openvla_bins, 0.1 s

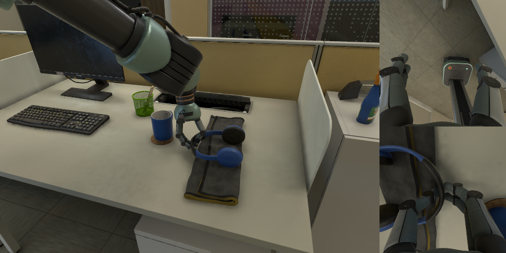R 7 58 837, 14 93 35, -97 6 23, 5, tips 0 -13 144, 12 9 146, -12 9 145. L -881 82 652, 3 86 51, 89 -25 37, 126, tips 0 75 145, 12 -74 147, -12 -74 147. Camera 1272, -3 -86 -52

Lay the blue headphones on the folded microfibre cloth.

128 123 124 128 126 128 0 128 128 128 128 128 128 128 128 128 128 128 128 128 128 128 255 128 128 128 128 128 128 128 128 128
